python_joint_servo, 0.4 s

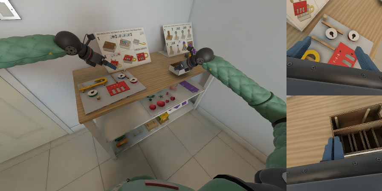R joints 46 60 -34 122 -119 69 23, 768 -305 71, 67 33 -67, 44 -90 0, 3. L joints 107 62 -96 128 -101 51 32, 705 163 149, 53 -47 -71, -66 -75 0, 110. Torso joints 448. Base. Camera 142 -7 412, 72 -6 -69, -8 -100 0
right.servo_j([0.799, 1.046, -0.592, 2.136, -2.071, 1.207, 0.400])
right.gripper.move(0.003)
left.servo_j([1.864, 1.075, -1.683, 2.227, -1.757, 0.896, 0.550])
left.gripper.move(0.110)
torso.move(0.448)
base.move(0.000, 0.000, 0.000)

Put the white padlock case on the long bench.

right.servo_j([0.924, 0.949, -0.610, 2.130, -1.971, 1.303, 0.330])
right.gripper.move(0.000)
